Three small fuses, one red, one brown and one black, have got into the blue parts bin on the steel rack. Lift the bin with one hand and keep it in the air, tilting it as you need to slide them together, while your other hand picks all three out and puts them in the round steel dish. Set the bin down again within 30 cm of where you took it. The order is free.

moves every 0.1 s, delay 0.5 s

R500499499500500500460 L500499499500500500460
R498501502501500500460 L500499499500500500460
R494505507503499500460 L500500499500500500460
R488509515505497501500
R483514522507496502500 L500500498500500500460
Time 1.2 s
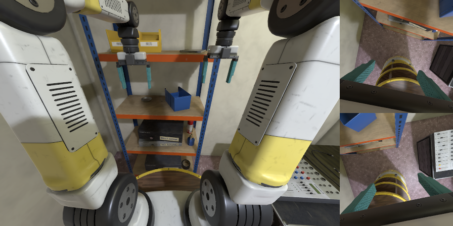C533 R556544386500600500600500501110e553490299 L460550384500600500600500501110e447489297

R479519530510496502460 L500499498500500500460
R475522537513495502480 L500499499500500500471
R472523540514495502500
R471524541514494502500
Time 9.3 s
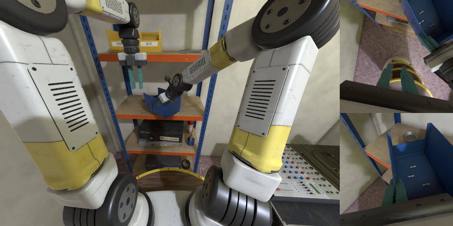C533 R479589410449570550568496574003e560495315 L461551386500600500600500497024e448490300

R495497482501494500500 L506521530501516500500
R496497487501495500500 L505517525501513500500
R497498491 L503512517501508500500
R499499495501498500500 L502508510500505500500
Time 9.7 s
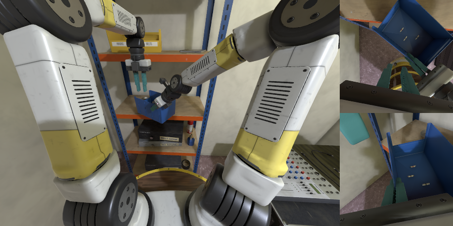C532 R471587398444570544559496581003e560494312 L460558399500600499597500477024e446491312

L501502504
R500498499501500501500 L500500500
R500498499 L500499499501500500500
hold
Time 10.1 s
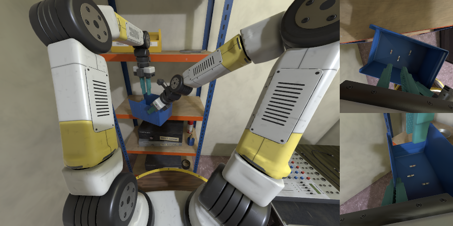C533 R471588389439570538550496587003e568496311 L466569411500600500590500456024e451498324

L500500498
L502503497
L505507496501500500500
L509514495501500499500
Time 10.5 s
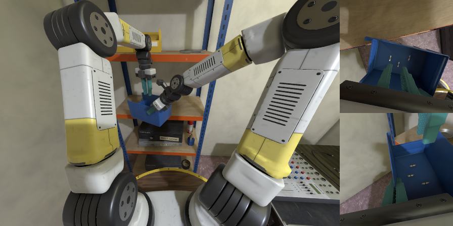C533 R470588388438570537548497588003e568497311 L466571414500600499588500452024e452499328

L513522493502500498500
L517530492503500498500
L519534491503500499500
L518537491503500499500
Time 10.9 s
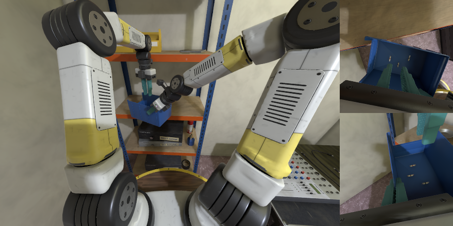C533 R470588388438570537548497587003e569497311 L466572414500600500588500452024e451499327

L515537493
L510534496502500499500
L506529498
L503519498
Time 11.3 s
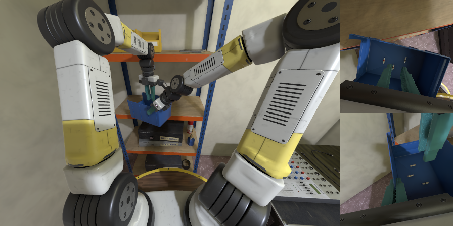C533 R470588388438570537548497587003e569497311 L473584411502600503588500452024e452498325

L502511499
L501505499
hold
hold
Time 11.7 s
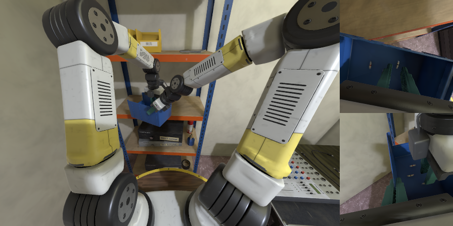C533 R470588388438570537548497587003e569497311 L479598410503600506587500452024e453498326

hold
hold
L499499499
hold
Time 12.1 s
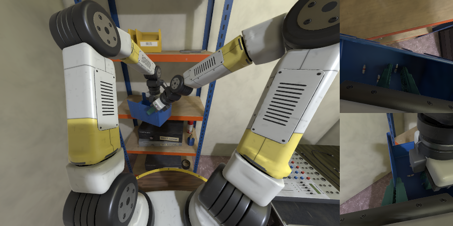C533 R470588388438570537548497587003e569497311 L480604409503600506587500452024e454499328

hold
L500499499
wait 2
L500504499498500501497
L501508499495500502500
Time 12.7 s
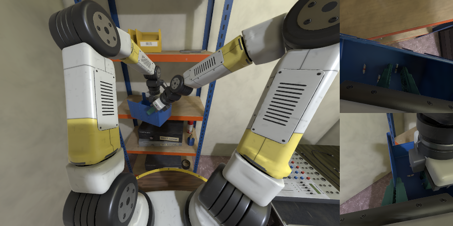C533 R470588388438570537548497587003e569497311 L479604409503600506587500452024e454499328

L501507499495500502500
L501504499497500502497
L500502499499500501497
L500500499500500500497
L499499499500500500497
L500499499500500500497
L500500499501500500497
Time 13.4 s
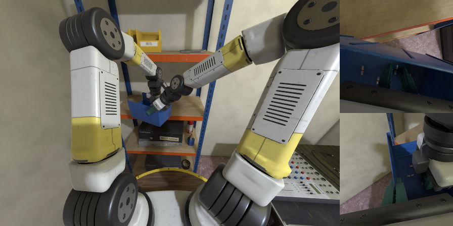C533 R470588388438570537548497587003e569497311 L480607410501600501588500452020e455502333

L500500499501500500497
L500499499500500500497
hold
L500500499500500500497
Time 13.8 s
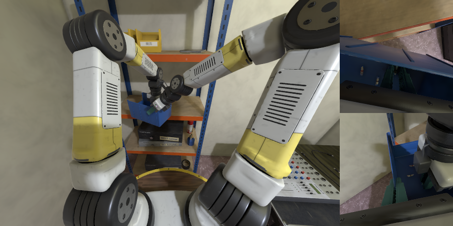C533 R470588388438570537548497587003e569497311 L480607409500600500587500452015e455502333

hold
hold
hold
hold
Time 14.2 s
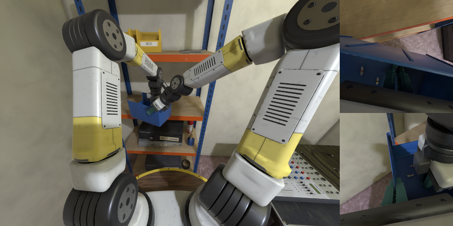C533 R470588388438570537548497587003e569497311 L480607410500600500587500452008e455502333

L500500499500500500506
hold
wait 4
L499494499
L499487499
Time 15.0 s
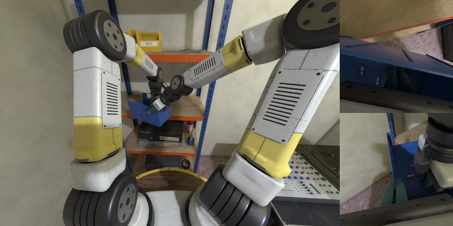C533 R470588388438570537548497587003e569497311 L480607410500600500587500452006e455502333

L498475501502500499500
L496465504503499499500
L490456508506499498500
L486453515509499497500
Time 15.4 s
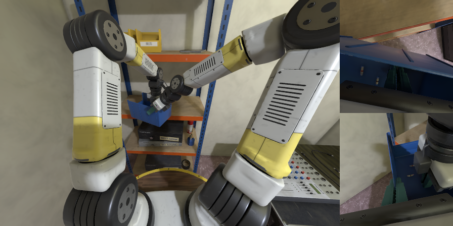C533 R470588388438570537548497587003e569497311 L480607410500600500587500452006e455502333

L482454522512498495500
L480459529515497495500
L481468537517497494500
L483479544518497494500
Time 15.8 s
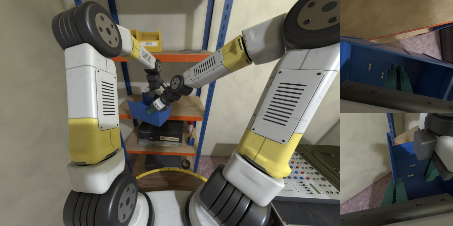C533 R470588388438570537548497587003e569497311 L478595411501600504588501452006e454500329

L484495548518496495500
L485510548517496495500
L486522546515497495500
L486529543513498496500
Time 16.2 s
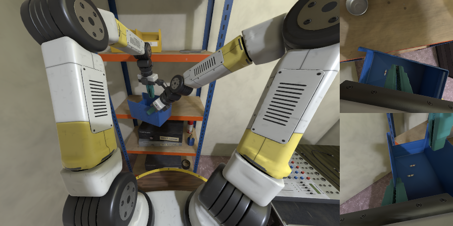C533 R470588388438570537548497587003e569497311 L469575425509596526590503456006e449496321

L486533541511498497500
L487534540509498497500
L488533541505498497500
L488532542502498497500
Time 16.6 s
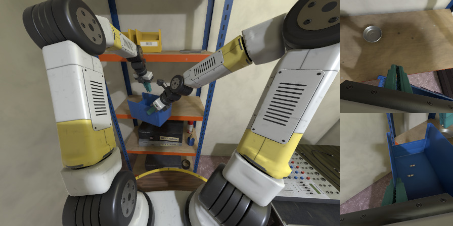C533 R470588388438570537548497587003e569497311 L463576444514587547592506461006e447498324

L488530543500499498500
L489528543499500498500
L489528543497499498500
L489530540496499499500
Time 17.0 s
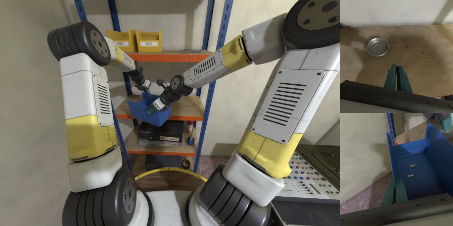C533 R470588388438570537548497587003e569497311 L457592465517579559594506465006e441509341

L492531532497500499500
L494529523
L495521514500499500500
L498513506
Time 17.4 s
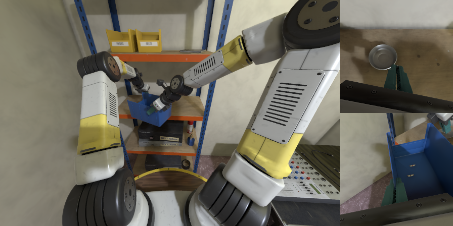C532 R467586389439570537549497587003e565495311 L449603486519580557594502466006e436528361

L500506501
hold
hold
hold
